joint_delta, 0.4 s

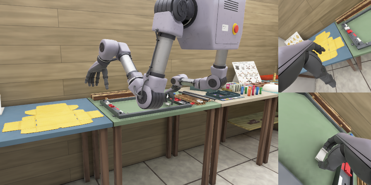R joints 4 11 84 9 -52 2, 503 -356 25, -2 -1 -100, 100 -5 -2, 41, tips 15 19 124, 23 76 125, 5 73 125, -11 40 63, -27 37 57. L joints 1 11 133 9 -96 8, 430 300 255, 0 0 -100, -100 0 0, 96, tips 15 12 123, 26 -105 124, 5 -106 125, -16 -106 122, -40 -102 103. Torso joints 731. Base. Camera -495 871 462, 72 -66 -22, -67 -74 0

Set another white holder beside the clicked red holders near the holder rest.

R483532572524444515485t504536488i498480495m500482494r500500495l500500497 L500499500499500499500t500500500 B500500500
